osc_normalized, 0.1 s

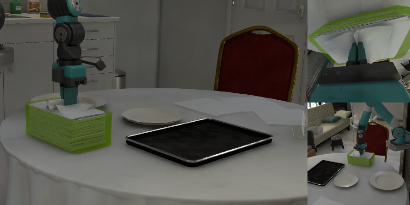R 523 -250 863, 0 0 -100, 72 -70 0, 3. Camera 768 -1665 1193, 0 97 -22, 100 1 4

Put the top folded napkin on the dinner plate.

[0.000, 0.004, 0.088, 0.000, 0.000, 0.000, 0.90]
